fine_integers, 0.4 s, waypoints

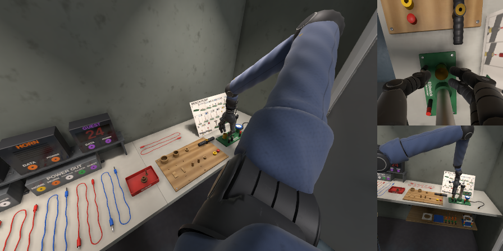R 311 -954 74, 0 -1 -100, 87 -49 1, 41, tips 0 -32 177, 15 31 178, -15 30 178. Base. Head -57 33. Camera 100 -86 700, 45 -70 -55, -84 -54 0
31102,-95399,7438,27018,15785,-80,4052,0,-3232,17700,1517,3099,17827,-1517,3041,17790,0,0,0,-10009,5789

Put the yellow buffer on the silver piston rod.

31051,-88123,9219,26692,16335,19,4049,0,-3212,17677,1517,3132,17754,-1517,3068,17755,5,3,0,-10006,5789
